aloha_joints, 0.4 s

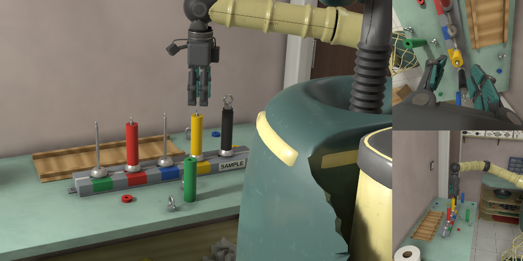R joints 102 33 90 94 101 96 1, 774 -67 217, 0 0 -100, 87 -49 0, 56. Torso joints 547. Base. Camera -543 506 709, 85 -37 -38, -39 -92 2
[1.784, 0.568, 1.574, 1.638, 1.758, 1.678, 0.021, 0.50, 0.547, 0.000, 0.000, 0.000]

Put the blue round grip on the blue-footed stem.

[1.820, 0.685, 1.598, 1.683, 1.786, 1.737, -0.040, 0.50, 0.547, 0.000, 0.000, 0.000]
